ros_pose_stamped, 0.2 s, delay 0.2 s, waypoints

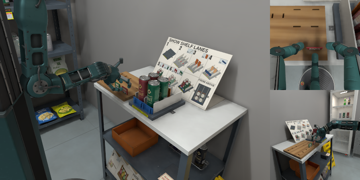R 352 263 67, 52 34 -79, 15 -94 -31, 45, tips 0 -41 152, 35 20 152, -10 6 153. Base. Camera 315 -748 600, 9 87 -48, 100 -10 2
pose: {position: {x: 0.3517, y: 0.2633, z: 0.0672}, orientation: {x: -0.945, y: -0.029, z: -0.278, w: 0.172}}
gripper: {position: 0.0450}
thumb: {thumb_x: 0.0000, thumb_y: -0.0407, thumb_z: 0.1523}
index: {index_x: 0.0350, index_y: 0.0202, index_z: 0.1522}
middle: {middle_x: -0.0098, middle_y: 0.0056, middle_z: 0.1529}
base: {forward: 0.0000, left: 0.0000, turn_left: 0.000}

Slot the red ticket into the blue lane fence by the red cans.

pose: {position: {x: 0.3515, y: 0.2648, z: 0.0427}, orientation: {x: -0.945, y: -0.028, z: -0.276, w: 0.172}}
gripper: {position: 0.0455}
thumb: {thumb_x: 0.0000, thumb_y: -0.0409, thumb_z: 0.1523}
index: {index_x: 0.0350, index_y: 0.0206, index_z: 0.1522}
middle: {middle_x: -0.0094, middle_y: 0.0050, middle_z: 0.1528}
base: {forward: 0.0011, left: 0.0000, turn_left: 0.000}
